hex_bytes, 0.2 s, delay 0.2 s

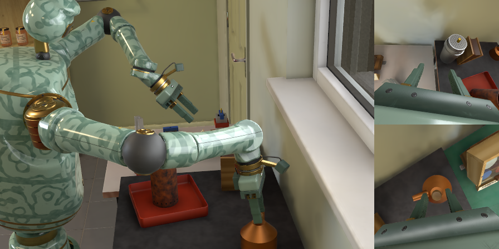R 140 785 1224, 16 99 -5, -23 -1 -97, 43. L -22 699 1684, 69 71 -15, -21 0 -98, 61. Base. Camera 885, -2 40 92, 100 5 0

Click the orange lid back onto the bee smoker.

801805808800800800F7D80080080080080080071F800800800
